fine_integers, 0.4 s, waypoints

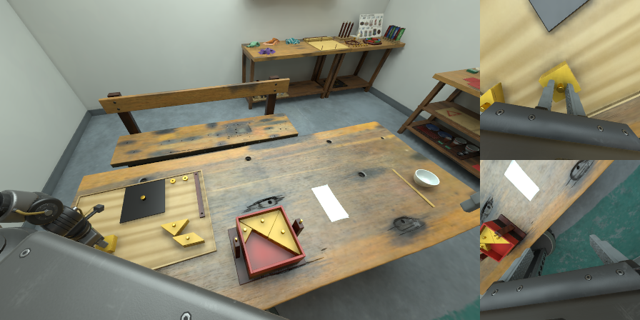R 433 -461 1209, 0 0 -100, 0 -100 0, 110. L 191 612 815, 0 0 -100, -25 -97 0, 23. Base. Head 16 48. Camera 126 22 1553, 64 18 -74, 27 -96 0
43297,-46105,120922,-31414,4,1,11000,19101,61235,81473,31117,-4001,-4,2297,0,0,0,2783,8367

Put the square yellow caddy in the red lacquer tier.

43278,-46108,120931,-31413,4,-2,11000,19105,61228,81621,31110,-4072,2,38,19,16,-5,2781,8367
